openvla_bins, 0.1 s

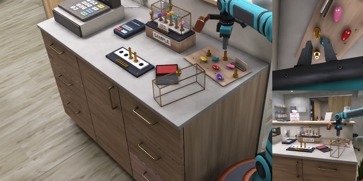R 435 -222 1814, 9 77 63, -32 62 -72, 26. Base. Camera 1971, -10 -77 -63

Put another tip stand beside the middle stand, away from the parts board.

128 128 128 128 128 128 59 128 128 128
